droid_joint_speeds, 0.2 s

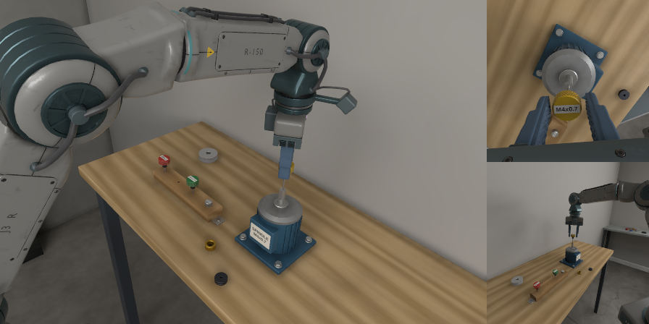R joints 84 26 28 75 -12 80 -125, 287 -499 1067, 1 -2 -100, -93 37 -2, 38. Torso joints 430. Base. Camera -243 -315 1437, 82 -16 -55, -15 -99 5

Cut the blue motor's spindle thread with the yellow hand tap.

[0.26, 0.06, 0.39, 0.01, -0.17, 0.04, -2.12, 0.66, 0.000, 0.000, 0.000, 0.00]
